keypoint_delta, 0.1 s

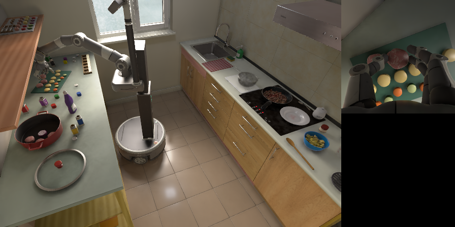R -1236 1042 1642, -38 92 12, 36 3 93, 51, tips 0 -38 176, 30 30 177, 0 37 178, -30 101 173. Base. Camera 1122, 0 68 73, 100 0 0

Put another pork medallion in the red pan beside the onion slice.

R533491459495494515483494489t500505499i500500500m500494499r500500500 B500500500
